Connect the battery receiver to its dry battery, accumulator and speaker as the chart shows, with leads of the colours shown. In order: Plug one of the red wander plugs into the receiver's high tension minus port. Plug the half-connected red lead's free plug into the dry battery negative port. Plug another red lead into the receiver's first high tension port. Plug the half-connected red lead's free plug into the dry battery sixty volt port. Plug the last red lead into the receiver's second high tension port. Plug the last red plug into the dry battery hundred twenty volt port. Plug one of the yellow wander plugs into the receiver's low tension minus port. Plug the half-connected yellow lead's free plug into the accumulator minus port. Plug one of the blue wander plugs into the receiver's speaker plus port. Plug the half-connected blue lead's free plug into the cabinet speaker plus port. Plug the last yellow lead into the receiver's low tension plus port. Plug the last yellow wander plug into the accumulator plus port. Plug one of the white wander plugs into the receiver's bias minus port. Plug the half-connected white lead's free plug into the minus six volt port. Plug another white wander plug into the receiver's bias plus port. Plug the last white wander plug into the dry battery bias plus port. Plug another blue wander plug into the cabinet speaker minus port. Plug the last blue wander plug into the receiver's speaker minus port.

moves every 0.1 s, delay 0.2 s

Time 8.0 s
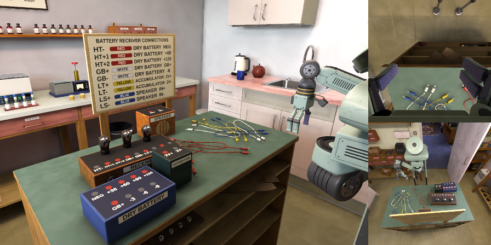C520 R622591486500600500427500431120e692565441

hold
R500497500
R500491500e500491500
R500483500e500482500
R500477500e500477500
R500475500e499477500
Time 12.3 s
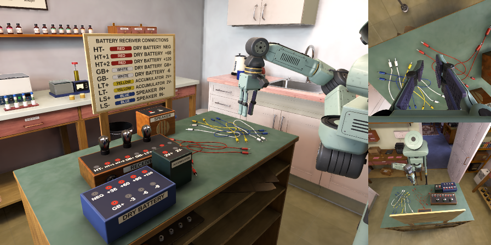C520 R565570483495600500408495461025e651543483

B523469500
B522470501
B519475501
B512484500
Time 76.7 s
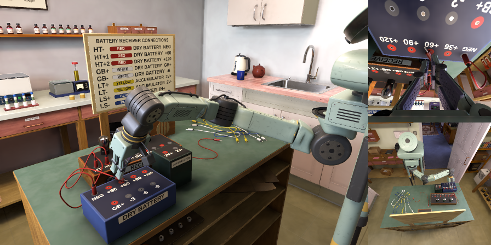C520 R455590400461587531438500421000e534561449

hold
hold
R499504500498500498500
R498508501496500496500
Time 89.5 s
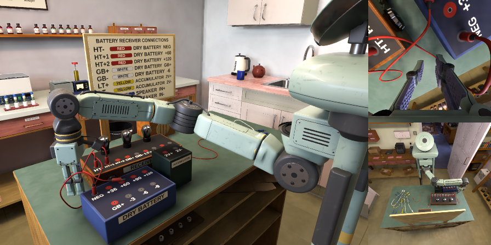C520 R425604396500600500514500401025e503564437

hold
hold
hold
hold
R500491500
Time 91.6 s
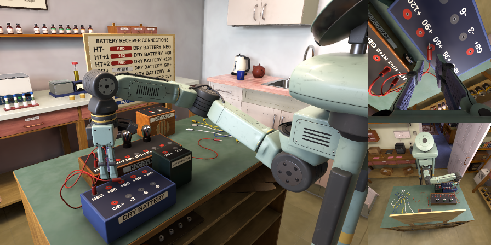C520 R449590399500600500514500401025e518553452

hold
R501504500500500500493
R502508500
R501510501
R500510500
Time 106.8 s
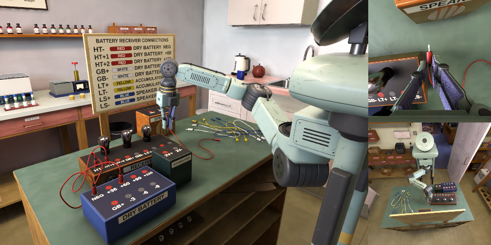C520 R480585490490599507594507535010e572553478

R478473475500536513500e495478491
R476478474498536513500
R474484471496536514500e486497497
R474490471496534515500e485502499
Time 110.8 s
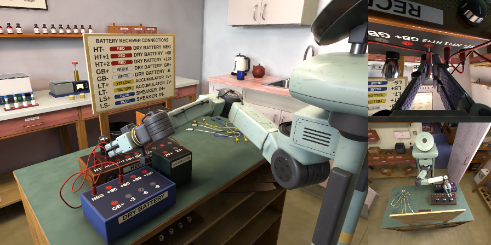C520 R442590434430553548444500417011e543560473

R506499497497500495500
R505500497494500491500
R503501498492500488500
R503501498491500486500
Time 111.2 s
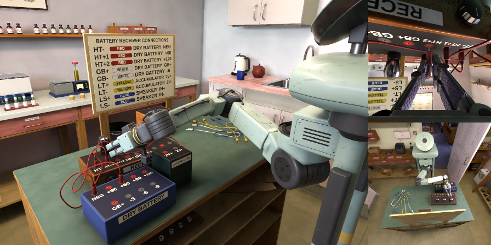C520 R443589433433559546444500417011e543560473

R503501499490500486500e495496496
R503501499490500485500
R501501500489500484500
R499502501490500486490
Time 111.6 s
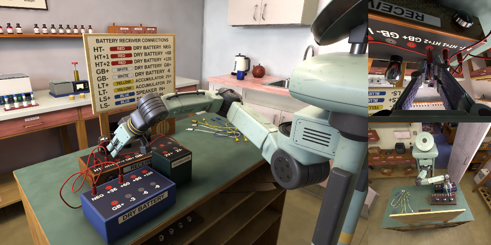C520 R444589432445575537444500417011e541559471

R499506501494500491500
R499509500
R499508500500500499500
hold
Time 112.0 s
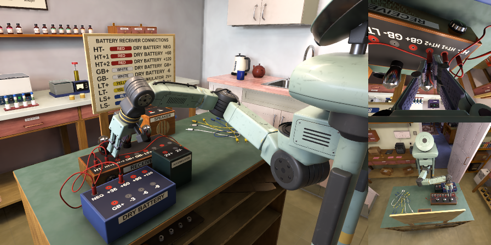C520 R444590432459587528444500417011e538560470

hold
hold
hold
hold
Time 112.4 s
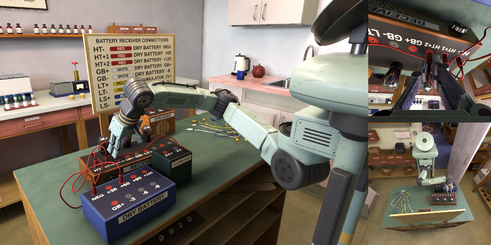C520 R444590432459586528444500417010e537560470

R499511501498499497500
R498515501496499495500
R498516501497500495500
R498515501
hold
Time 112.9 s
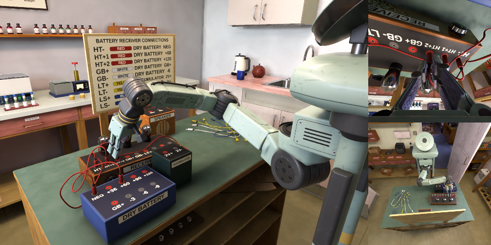C520 R444592432462589525444500417010e536561470

R498514501
hold
hold
R499509501500500500500e502500501
R499504501501500501505
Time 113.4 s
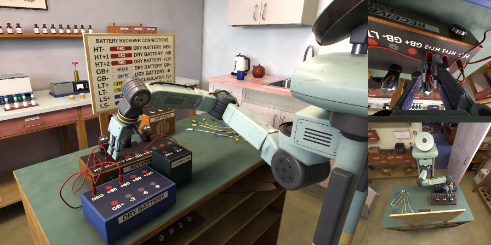C520 R444592432462589525444500417010e536561470

R499501501
R499498501501500501500
hold
hold
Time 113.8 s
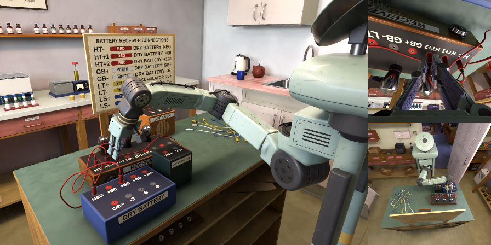C520 R444592432461588526444500417011e537560470

R500500500500500500500
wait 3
R500500500500500500510
R500500500500500500508
hold
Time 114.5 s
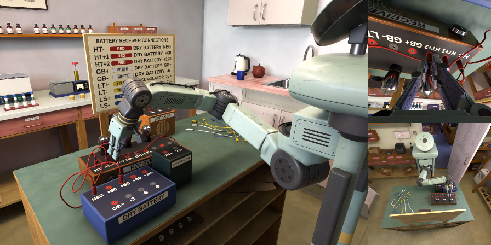C520 R444592432461588526444500417012e537560470

hold
hold
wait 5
R506491496501500501506
R512481492
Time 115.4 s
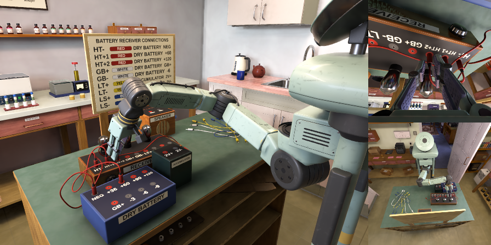C520 R444592432461588526444500417019e537560470

R519472487
R524466485500500501500
R529460488504498506500e519478501
R533460496509497512500
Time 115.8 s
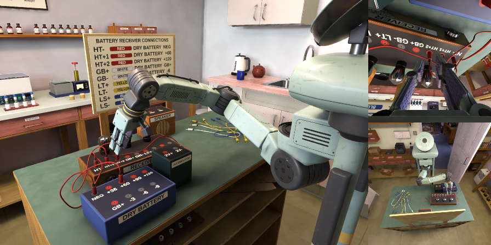C520 R452580427460587527444500417025e539555469

R538475514511495515500
R539496533511495515500
R539513542509495512500e570534527
R539520542507495508500e572541521
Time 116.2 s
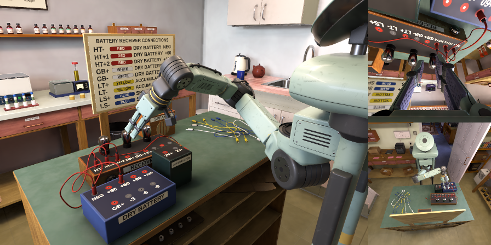C520 R469571435439570536451502413025e559554476

R538522540505495503500e568544512
R538523541503495499500e566546504
R537522542500495496500e560544496
R538522543497495492500e556539491
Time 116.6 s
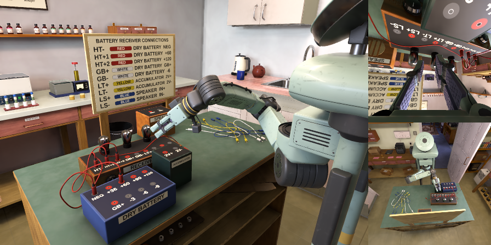C520 R486580453433566535458506409025e589574482

R536523541494494488500e543528488
R533525539493494485500
R525528532492494485500
R515529524492495485500
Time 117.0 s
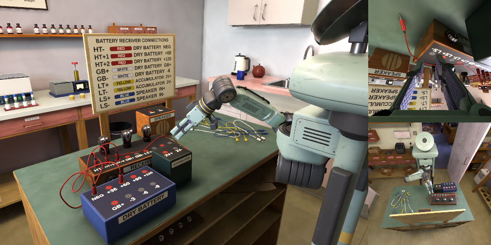C520 R500589469442577525466504406025e610588478

R505526514494497488500
R498521507496498493500
R497512503
R499504501500500499500
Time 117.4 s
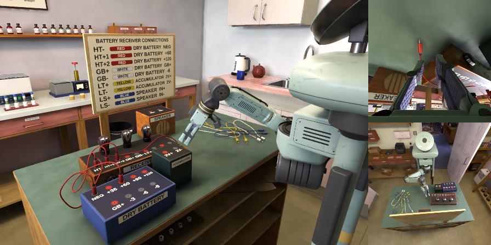C520 R503601476454588513473500404025e609591478

hold
hold
R504504512
R508508523500501499500e510504496
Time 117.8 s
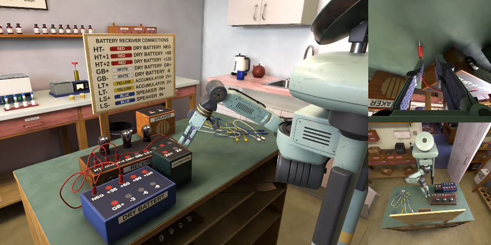C520 R503602476455588513472500404025e609592478

R506506517
hold
R500500500
hold
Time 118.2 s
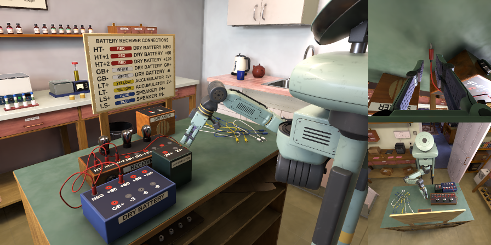C520 R505604483456589513472500404025e612593477

R500501500500499501496
R498506498501497505500
R497511497502496509500
R495514499502497507500
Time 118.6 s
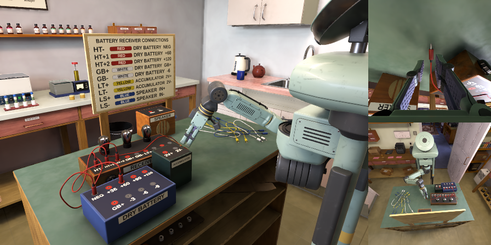C520 R505605483453587513474500404021e613595476

R493513501
R494509501
R497505501
R499502500500500500497
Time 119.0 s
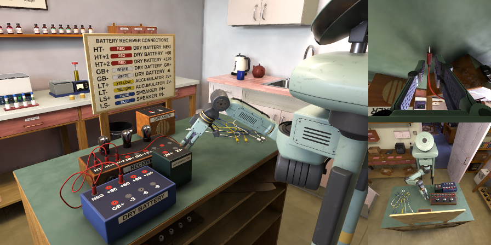C520 R502610483447584513476500403021e614602474

R500500500500500500497
R500500500500500500479
hold
hold
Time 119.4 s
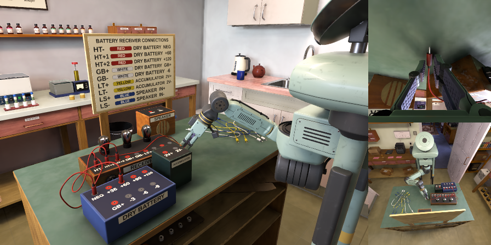C520 R502610483447584513476500403014e614603474

hold
hold
hold
hold
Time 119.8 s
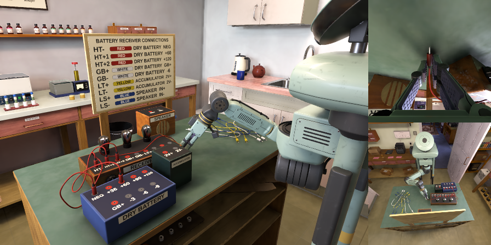C520 R502611483447584513476500403010e614603474

hold
R501488498500500501500
R500475495501501502500
R493465486504502505500e495480507
R484459477506503508500e491476509
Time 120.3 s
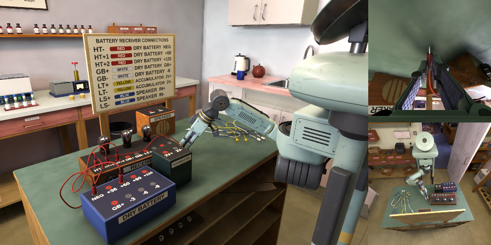C520 R502605482446583514476500403010e613600475

R476458468506504510500
R470459462506505511500
R466465459506504511500
R464468456506504511500e458466511
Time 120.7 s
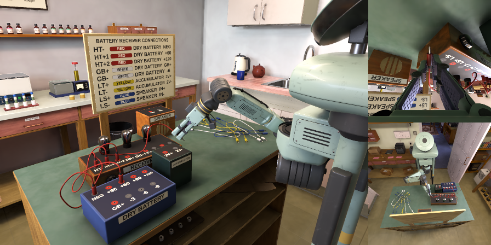C520 R493587469437573525469505405010e605589479

R464469455505504510500e452459507
R464468455504503509500e448458503
R464467456504503508500
R465466458503503507500
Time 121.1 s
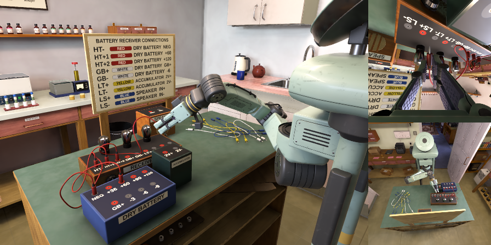C520 R475572447428560535462508408010e584572483

R466464457502503507500
R467464459502503506500e450456478
R467461459502503505500e452455472
R469460461501503505500e457460468
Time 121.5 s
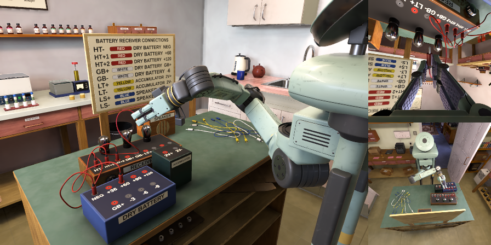C520 R462558430425553540457508410010e559552476

R471458462501503504500e460465465
R472457463500503503500e454478464
R471458461499502502500e455482460
R470465459499502502500e456486457
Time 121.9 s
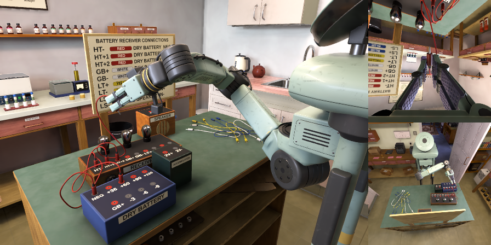C520 R447537411425549545452505413010e539537460

R475487458499503501500e457496459
R482513460499503500500
R499537480498503499500
R519550504497503498500e502519518
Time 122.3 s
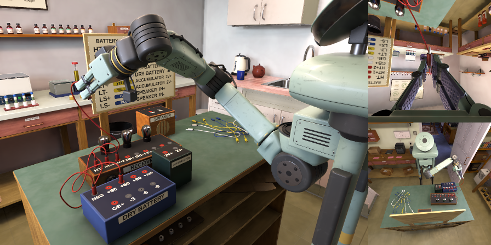C520 R438535394427549547448504415010e521534443

R532550523495503497500e518518533
R538543531495503495500e524519537
R542537535495503494500e531517537
R542535536494504493500e540510535
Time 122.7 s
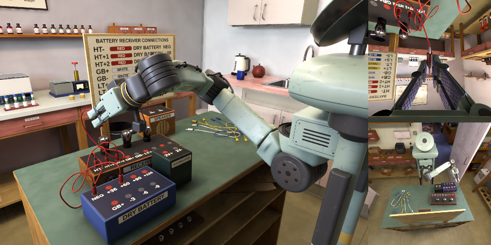C520 R452555404431555547444501417010e526542454

R536539533494504492500e539509530
R527545526494504492507e529515524
R515548515495503493500e513519515
R505546505497502495500e506510507
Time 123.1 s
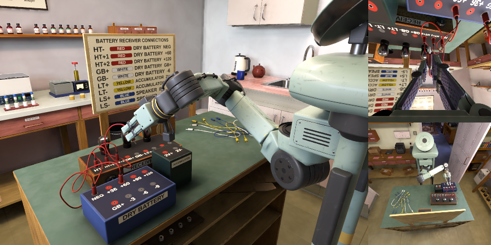C520 R466573416440566545440500420010e541548468

R501537500e506497501
R501526500e505497501
R501513500
R500505500
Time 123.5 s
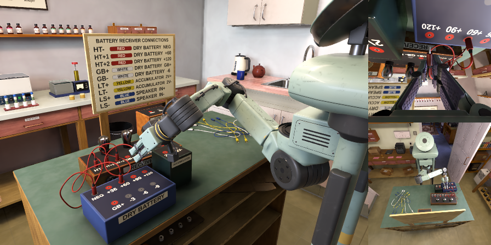C520 R467587417442568545439501421011e544550469

hold
hold
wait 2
R500499500503500505500
R501500500506500509500
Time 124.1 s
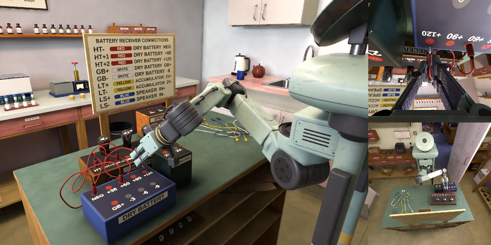C520 R467588417442568545439500421011e544550469

R501502499508500510500
R500502499507500509500
R500501500504500505500
hold
